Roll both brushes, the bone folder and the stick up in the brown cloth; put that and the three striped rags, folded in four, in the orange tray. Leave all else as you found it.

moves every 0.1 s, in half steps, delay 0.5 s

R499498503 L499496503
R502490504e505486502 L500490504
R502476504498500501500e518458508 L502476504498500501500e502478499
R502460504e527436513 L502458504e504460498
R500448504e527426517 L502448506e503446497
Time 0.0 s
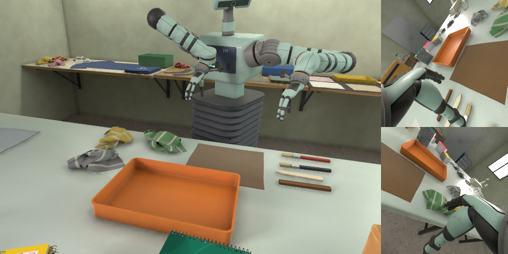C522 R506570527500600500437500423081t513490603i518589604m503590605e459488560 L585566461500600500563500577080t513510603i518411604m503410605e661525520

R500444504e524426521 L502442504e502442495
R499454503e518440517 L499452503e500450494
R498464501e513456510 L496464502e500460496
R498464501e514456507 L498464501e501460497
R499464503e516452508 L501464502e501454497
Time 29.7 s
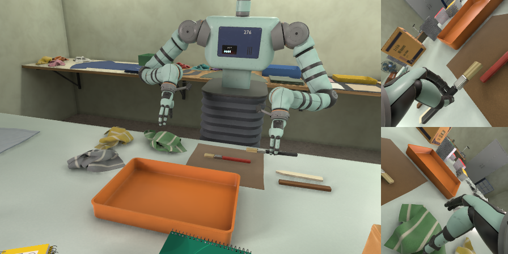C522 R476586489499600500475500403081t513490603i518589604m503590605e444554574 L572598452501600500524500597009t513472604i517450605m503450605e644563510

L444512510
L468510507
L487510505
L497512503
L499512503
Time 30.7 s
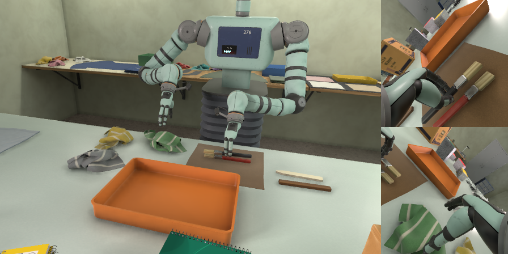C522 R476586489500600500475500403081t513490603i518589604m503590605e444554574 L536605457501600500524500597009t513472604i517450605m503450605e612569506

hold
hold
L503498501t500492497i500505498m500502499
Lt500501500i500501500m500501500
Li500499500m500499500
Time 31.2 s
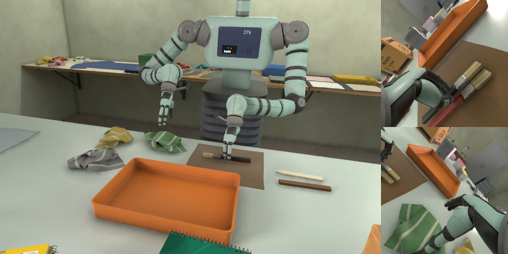C522 R476586489500600500475500403081t513490603i518589604m503590605e444554574 L535608457500600500524500597009t513472604i517450605m503450605e612569506

Lt500501500i500498500m500498500
Lt500501500i500498500m500497500
Lt500502500i500497500m500497500
Lt500504500i500497500m500497500
Lt500503500
hold
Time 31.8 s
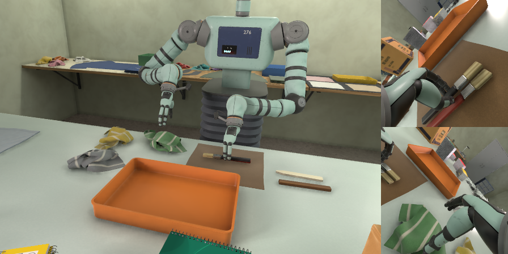C522 R476586489500600500475500403081t513490603i518589604m503590605e444554574 L535608457500600500524500597012t513474604i517449605m503449605e612569506

hold
hold
hold
L501488502t500505500i500494500m500494500
L503480501t500507500i500493500m500493500
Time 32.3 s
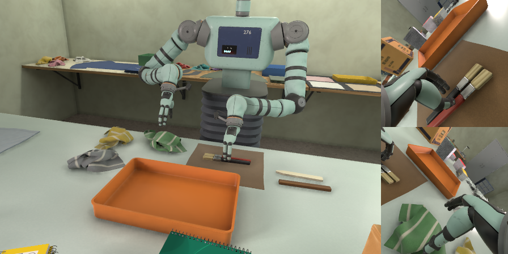C522 R476586489500600500475500403081t513490603i518589604m503590605e444554574 L535608457500600500524500597019t513477604i517445605m503445605e612569506

L503474501
L501472502
L501474502e500498494
L504480500i501499500
L516486491
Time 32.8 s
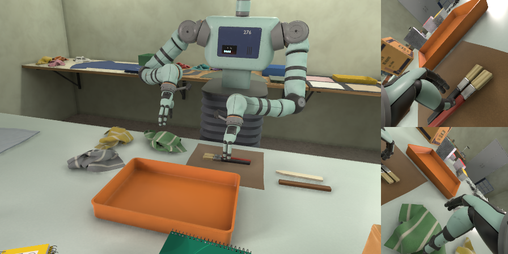C522 R476586489500600500475500403081t513490603i518589604m503590605e444554574 L535607458500600500524500597025t513479604i517442605m503442605e611569506

L531492481
L551496471
L568496459
L579496450499498503500e566482482
L585496448e570476480
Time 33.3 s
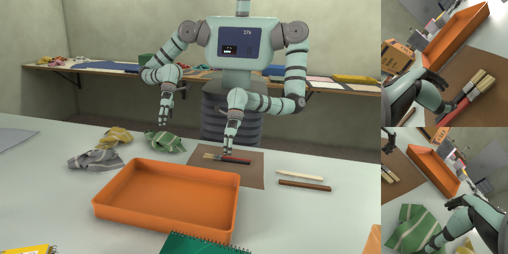C522 R476586489500600500475500403081t513490603i518589604m503590605e444554574 L536602458500600500524500597033t512484604i517438605m503438605e611569506

L585496448
L583496449
L579498450
L578502448500498500500
L582504447
